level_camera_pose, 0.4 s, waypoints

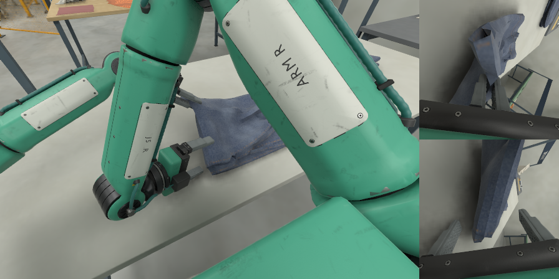R -17 380 305, 71 29 64, 26 -95 14, 96. L -40 324 457, 81 56 17, 51 -82 26, 10. Base. Head -26 46. Camera 1241, 0 72 69, 100 0 0
R496595326571529564526405514096 L490581364581556517551418526010 B500500500 E500500

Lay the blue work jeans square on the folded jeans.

R505595338571529565527405513096 L490581364581556517551418526006
